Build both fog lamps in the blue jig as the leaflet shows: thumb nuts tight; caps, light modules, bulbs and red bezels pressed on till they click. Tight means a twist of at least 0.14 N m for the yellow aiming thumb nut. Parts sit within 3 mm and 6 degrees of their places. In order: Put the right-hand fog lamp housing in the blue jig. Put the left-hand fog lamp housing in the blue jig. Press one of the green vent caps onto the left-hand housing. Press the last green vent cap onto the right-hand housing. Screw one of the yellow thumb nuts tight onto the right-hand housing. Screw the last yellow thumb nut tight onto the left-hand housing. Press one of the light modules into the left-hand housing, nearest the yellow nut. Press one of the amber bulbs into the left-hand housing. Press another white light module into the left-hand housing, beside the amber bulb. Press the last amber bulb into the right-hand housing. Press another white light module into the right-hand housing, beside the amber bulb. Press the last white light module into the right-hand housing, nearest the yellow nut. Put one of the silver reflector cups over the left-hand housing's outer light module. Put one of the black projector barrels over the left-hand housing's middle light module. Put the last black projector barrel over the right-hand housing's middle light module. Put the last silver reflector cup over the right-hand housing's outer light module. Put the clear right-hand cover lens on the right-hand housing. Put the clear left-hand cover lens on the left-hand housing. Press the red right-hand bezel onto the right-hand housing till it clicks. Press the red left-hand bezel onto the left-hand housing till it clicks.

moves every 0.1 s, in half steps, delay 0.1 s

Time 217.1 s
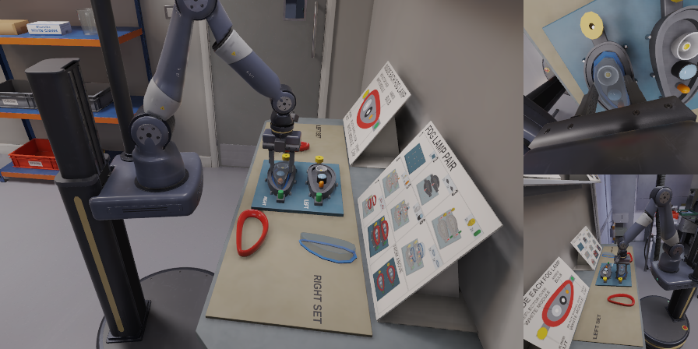C531 R516647495500600500598500480049e463522491

hold
R498498500
hold
hold
hold
R500480498
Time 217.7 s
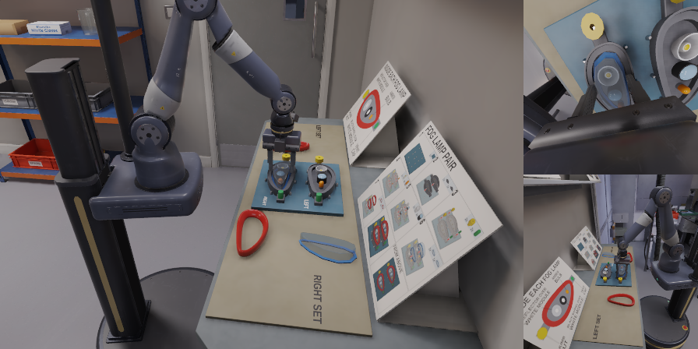C531 R516647495500600501598500480057e463522490

R500460496498500500500
R501460488498502500500
R507474475500504500500
R516488448500514500500
R525498420500528500513
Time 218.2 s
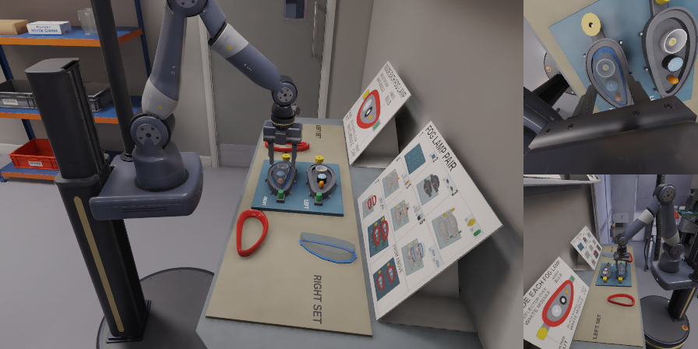C531 R517640493501600500598499479057e459520489

R532502401500552500500
R537502388500574500500
R538502382500584500500
R538502382500588500500
R538502384500590502500
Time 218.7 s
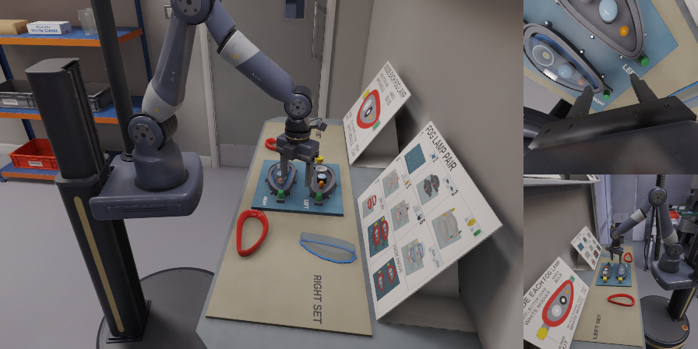C531 R527640466501600501573500432070e465524479

R540502384500588500500
R538502384498586500500
R538502384498586500500
R538502384500580500500
R535506391500568500500
